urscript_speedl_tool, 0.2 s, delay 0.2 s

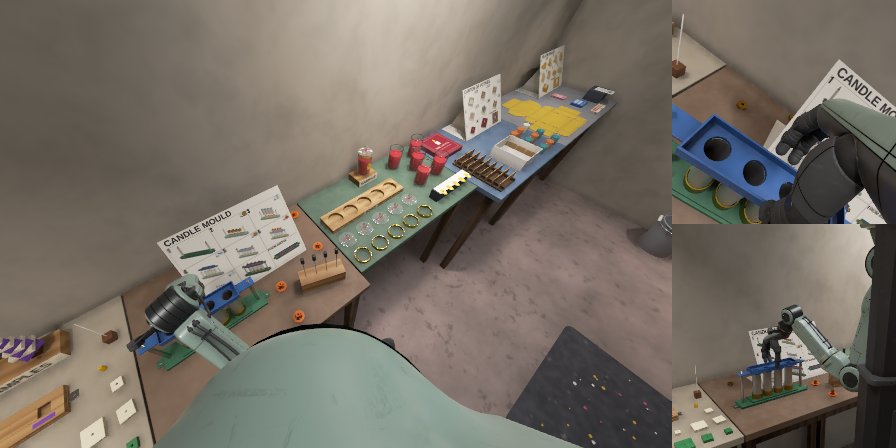R -411 700 250, -1 100 -1, -61 0 79, 59, tips 19 17 149, 31 95 150, 8 94 150, -13 48 80. Base. Camera 874, 0 78 63, 100 0 0

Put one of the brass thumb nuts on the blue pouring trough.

speedl(in_tool([0.094, 0.171, -0.045, 0.00, 0.00, 0.00]), a=5)
rq_move(168)
set_thumb([0.000, 0.000, 0.000])
set_index([0.000, -0.018, 0.000])
set_middle([0.000, -0.013, 0.000])
set_ring([0.000, 0.000, 0.000])
set_base([0.000, 0.000, 0.00])
